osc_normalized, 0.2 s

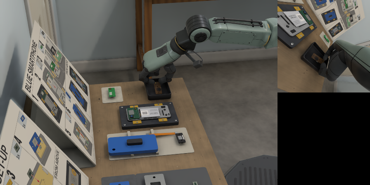R 535 105 17, 11 -32 -94, 95 31 1, 5, tips 22 38 129, 24 70 130, 8 53 79, -13 51 70. Base. Camera 336 1304 756, 18 -82 -54, -98 -20 -2

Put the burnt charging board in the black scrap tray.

[-0.001, 0.000, -0.011, 0.000, 0.000, 0.000, 0.93, 0.000, -0.014, 0.006, -0.003, 0.037, 0.008, 0.000, -0.006, 0.030, 0.000, -0.006, 0.026, 0.000, 0.000, 0.000]
